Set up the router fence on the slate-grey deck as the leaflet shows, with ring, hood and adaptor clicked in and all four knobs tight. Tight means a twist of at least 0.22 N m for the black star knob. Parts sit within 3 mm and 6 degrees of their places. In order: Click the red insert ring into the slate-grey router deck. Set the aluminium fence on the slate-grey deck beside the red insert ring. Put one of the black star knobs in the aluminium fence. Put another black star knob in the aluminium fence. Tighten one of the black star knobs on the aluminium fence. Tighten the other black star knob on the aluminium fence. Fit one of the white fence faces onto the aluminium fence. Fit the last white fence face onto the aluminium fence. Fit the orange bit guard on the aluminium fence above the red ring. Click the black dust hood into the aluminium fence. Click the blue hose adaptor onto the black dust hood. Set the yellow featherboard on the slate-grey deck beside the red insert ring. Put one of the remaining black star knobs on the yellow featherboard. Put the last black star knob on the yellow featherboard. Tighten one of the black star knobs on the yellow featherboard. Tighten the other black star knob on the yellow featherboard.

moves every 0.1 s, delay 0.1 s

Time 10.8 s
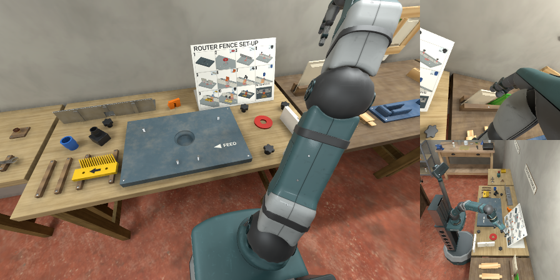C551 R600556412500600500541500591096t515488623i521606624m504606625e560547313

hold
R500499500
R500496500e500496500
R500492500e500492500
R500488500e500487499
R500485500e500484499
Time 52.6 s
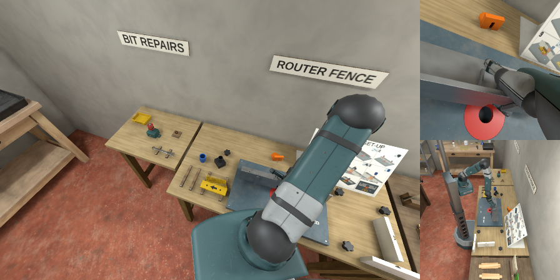C551 R591713334469592475566540563000t565595579i522552588m505548583e585566320

R501498501501500499500
hold
R494497502502498499500
R484495506502496499500
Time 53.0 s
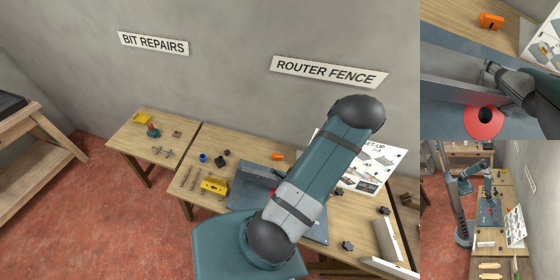C551 R591713335469592475566540563000t565595579i522552588m505548583e585566320

R472493512502493499500
R461491517502490499500
R455490519503487499500
R452489520503486499500
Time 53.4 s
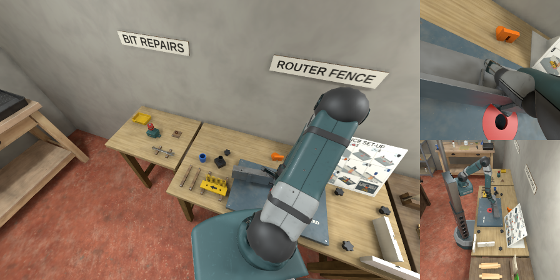C551 R579711339473592473559538571000t565595579i522552588m505548583e577564324

R451489521503487500500
R451489521502487500500
R451489521502487500500
R450489521503487500500
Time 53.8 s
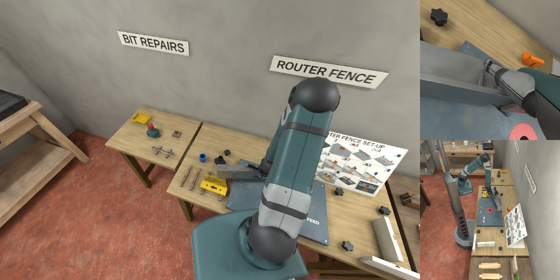C551 R560707347478593471543536583000t565595579i522552588m505548583e562560328

R450490520503488501500
R452490520503489501500
R458490518502490501500
R467492513502492500500
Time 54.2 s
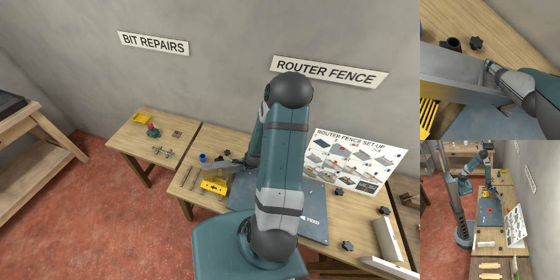C551 R541704355482594470528535590000t565595579i522552588m505548583e547558330

R478494509502496500500
R489496504
R496497501501500500500i500497495
hold
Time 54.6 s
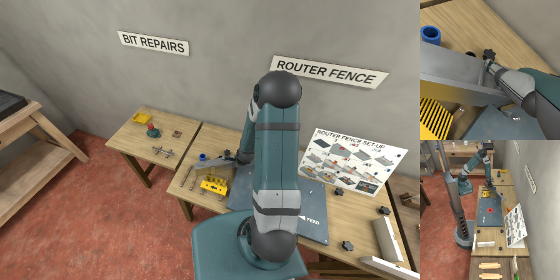C551 R534702358483594469522534591000t565595579i522552588m505548583e540557329

R500498500
Ri500497494 B499500497
B496500490
B493500478
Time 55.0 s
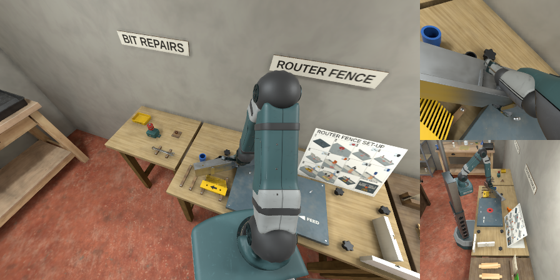C551 R534702358483594469522534591000t565595579i522551588m505548583e540557329

B489500465
B485501453
R502498500502501500500 B481501444
B478501436
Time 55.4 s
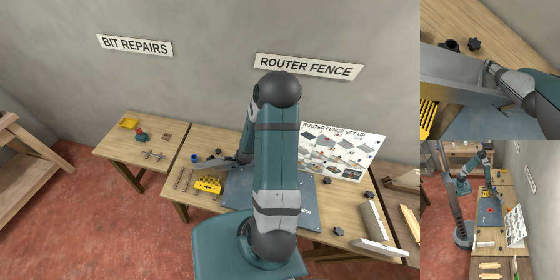C551 R534702358483594469522534591000t565595579i522550588m505548583e538557330

B476501430
B474502424
B473502420
R501497500 B473502418
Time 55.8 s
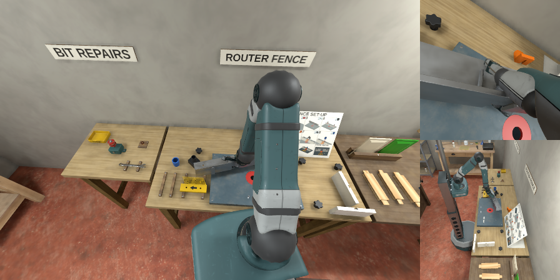C551 R534702358483594470523534591000t565595579i522550588m505548583e538557330

B473502419
B473502421
B475502425
B477502431
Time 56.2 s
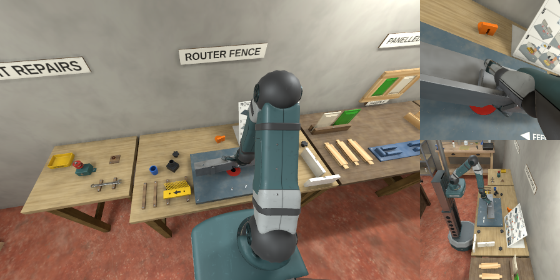C551 R534702358483594470523534591000t565595579i522550588m505548583e538557330

B479502438
B482501448
R500498500 B485501458
B489501468
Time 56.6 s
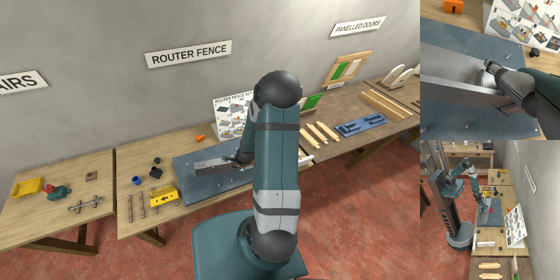C551 R534702358483594470523534591000t565595579i522550588m505548583e539557330

R500498500 B493501479
R500498500
R499498501501499500500
hold
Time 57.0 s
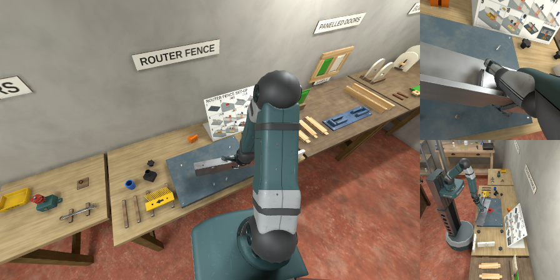C551 R534702358483594470523533591000t565595579i522550588m505548583e540557329

hold
hold
R490499506501497500500 B500500500
R478502514502495500500
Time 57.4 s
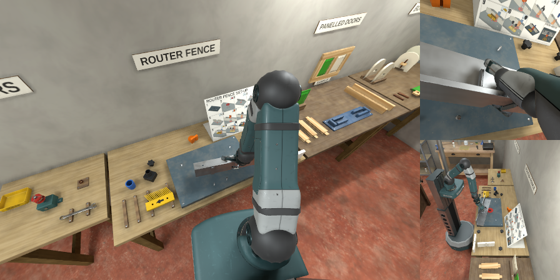C551 R533702358483594470522534592000t565595579i522550588m505548583e540557329

R466504522502493501500
R459505526502492501500m500499494
R456505528502491501500
R455506527502491501500
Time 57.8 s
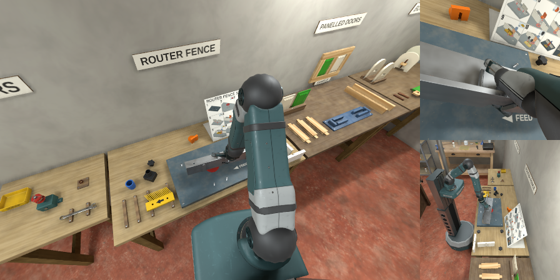C551 R519705367485594469512533594000t565595579i522550588m505547583e532561332

R456508527503493501500
R459511525503494501500
R473516517
R488518507
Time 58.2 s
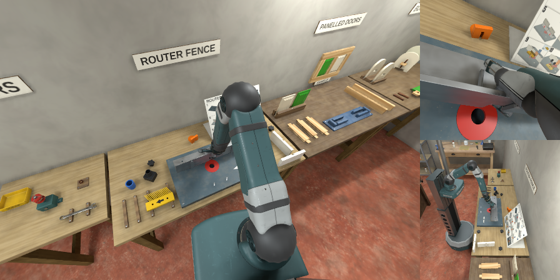C551 R502710377488594469501532595000t565595579i522550588m505547582e522568336

R497512501
R500503500
R501498500502500500500
hold
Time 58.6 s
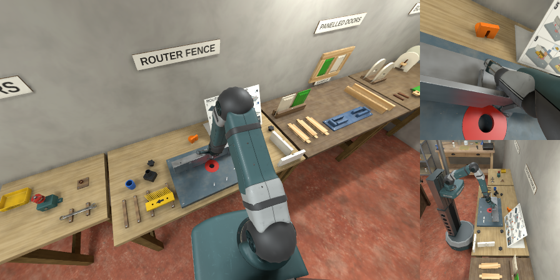C551 R500715378487594469501531595000t565595579i522550588m505547582e519574339

hold
R502501502501501501500
R502505502502502501500
R502507502
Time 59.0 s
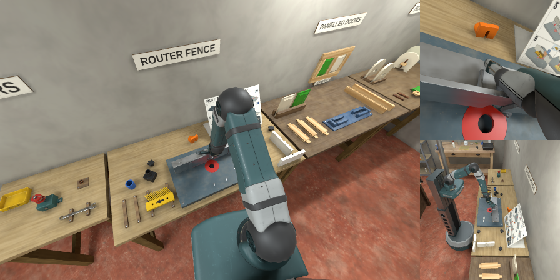C551 R500716379487594470501531595000t565595579i522550588m505547582e519574339

R501508501
R501508500
R501507500
R501504499
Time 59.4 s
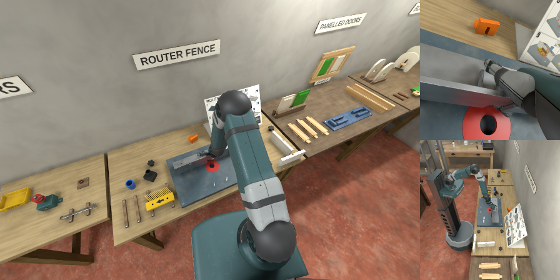C551 R501719379486595471502530596000t565595579i522550588m505547582e519578341

Rm500499493
R498502498
R498501498
Rm501499493
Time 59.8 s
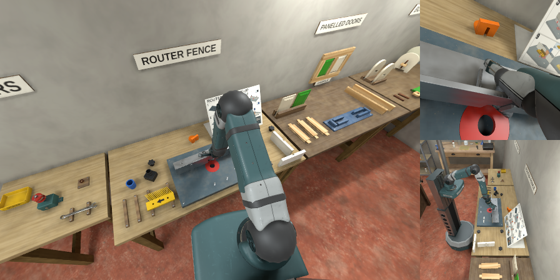C551 R502720380487595473500527596000t565595579i522550587m504546582e520578342

R496496497497503501500
R495492496
R495489497
R496487497
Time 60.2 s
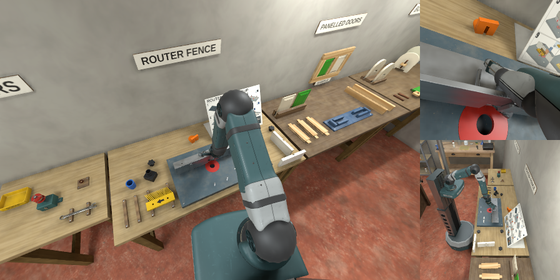C551 R503719379487595471501530596000t565595579i522550587m505545582e521577341

R496489498
hold
R496494498501502502500
R496494498
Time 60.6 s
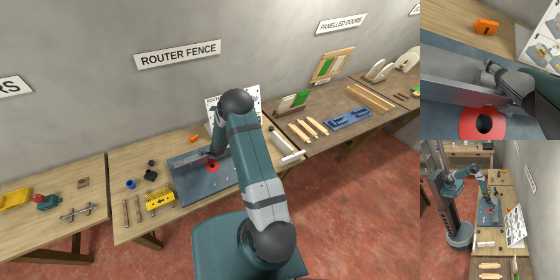C551 R503717379488595470501531595000t565595579i522550587m505545582e521576340

hold
R493498499502501501500
R494499500502500501500
R497501500502500501500
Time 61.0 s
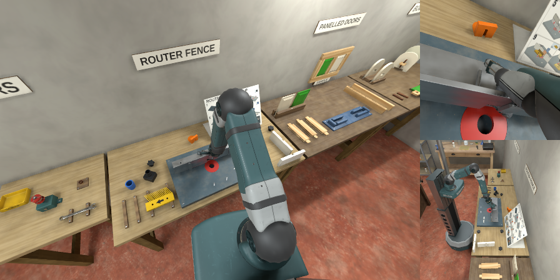C551 R501717379486595471502530595000t565596579i522550587m505545582e520575340

R500504500
R500506500
R500506501
R502503501
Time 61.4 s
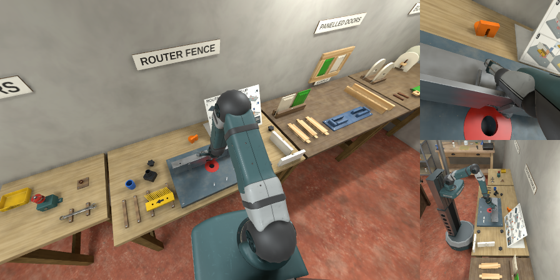C551 R499719379485595472502529596000t565596579i522550587m505545582e518577340

R503502500
hold
Ri500498495
hold
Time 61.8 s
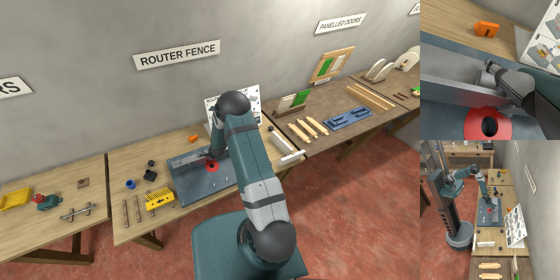C551 R500720380485595473502527596000t565596579i522549587m505545582e518578341

R501497500
R501493500
R501489500
R502488500
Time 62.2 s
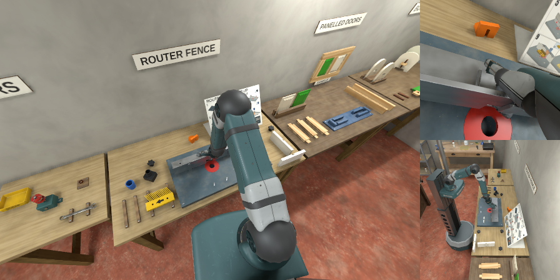C551 R500718379485595472502529596000t565596579i522549587m505545582e518577340

R502491501
R501495501500500500500
hold
hold
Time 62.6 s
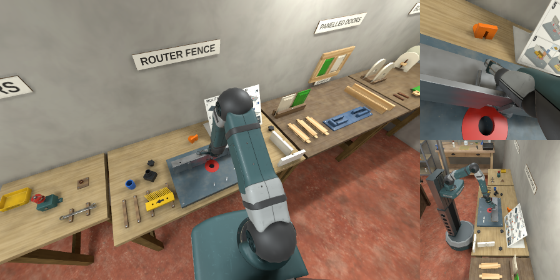C551 R500716379486595471502529596000t565596579i522549587m505545582e519575339

hold
R501498500
R502499501
R505499502502501500500
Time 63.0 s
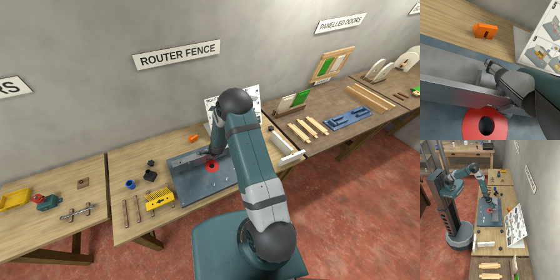C551 R500716379486595471502529596000t565596579i522549587m505545582e519575339

R506499502
hold
hold
hold
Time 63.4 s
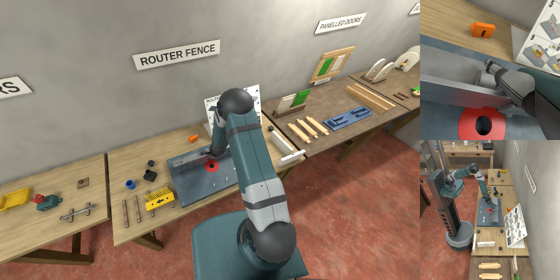C551 R501717380485595472503528596000t565596579i522549587m505545582e520575340

hold
hold
R501497500
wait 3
R501499501
R501500501
R501504501
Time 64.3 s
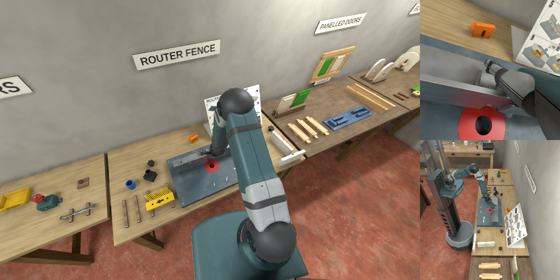C551 R501717380485595472503528596000t565596579i522549587m505545582e520575340

R500506501
R500508500
R501507500
R502506499
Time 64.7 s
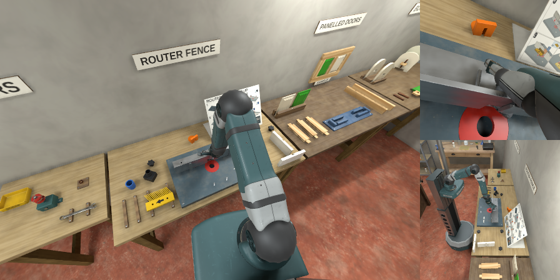C551 R501719380485595473503528596000t565596579i522549587m505545582e519578341

hold
hold
hold
R498499499
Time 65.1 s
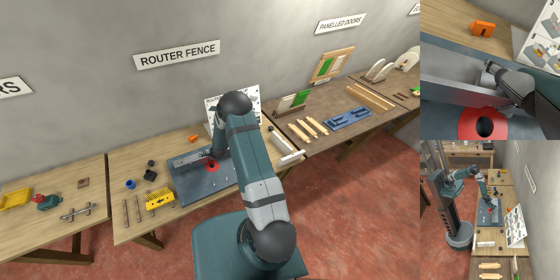C551 R502720381485596475502525597000t565596579i522549587m505544582e519579342

R498495499
R498491499
R500489499
R501491500
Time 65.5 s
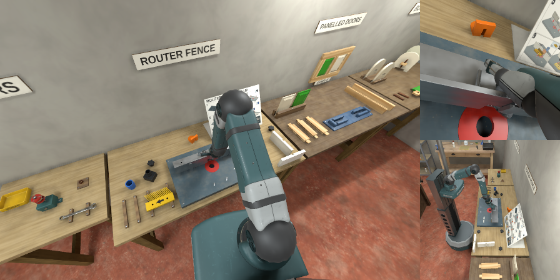C551 R501719380485595473503528596000t565596579i522549587m505545582e520577340

R501495501
hold
hold
R500497499
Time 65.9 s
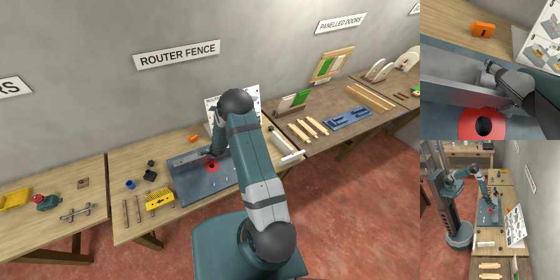C551 R501717380485595472503528596000t565596579i522549587m505545582e520576340

R498498498
R498502499
R500506500
R501508500
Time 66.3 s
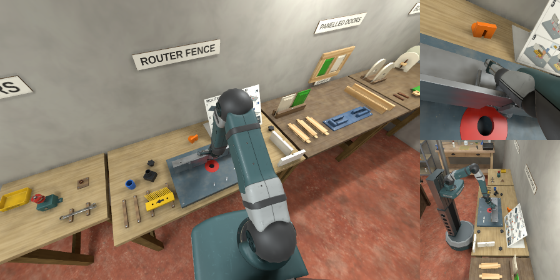C551 R501718380485595472502529596000t565596579i522549587m505545582e519576340

R501507500
R501506499
hold
R498504499
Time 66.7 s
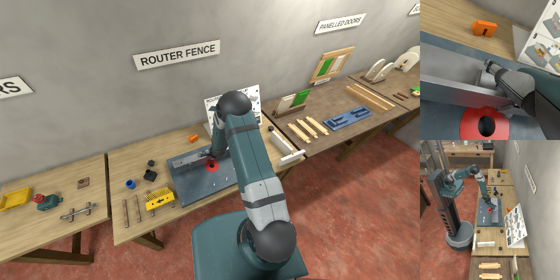C551 R501720381485595474502526596000t565596579i522549587m505544582e519578342

Rm500500493
R497503499
R497499499
R497495499
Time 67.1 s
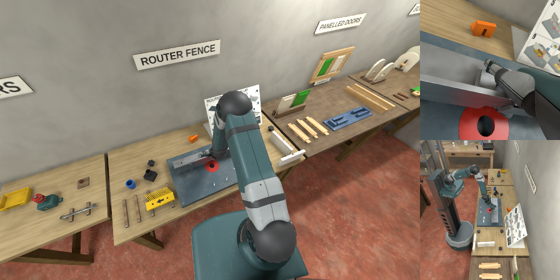C551 R502720381485596475502525597000t565596579i522549587m505544582e519578342

R497491499
R497489499
R498491499
R499495500500500500500
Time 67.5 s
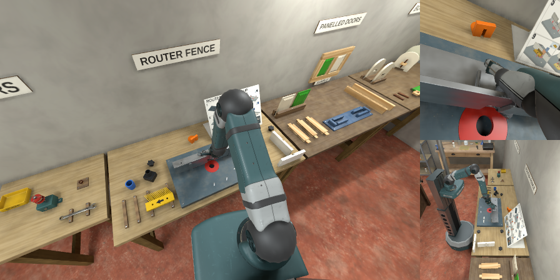C551 R501718379485595473502528596000t565596579i522549587m505544582e519576340

hold
hold
R500498501501501501500
R500498502
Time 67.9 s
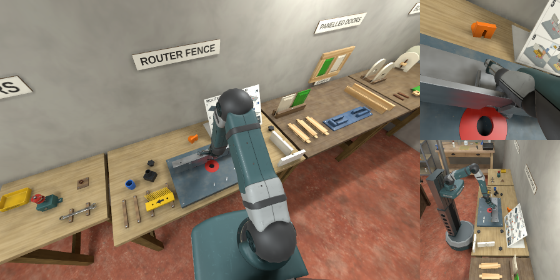C551 R501717380485595472502529596000t565596579i522549587m505544582e519576340

R501502502
R501506501
R501508500
R501507500
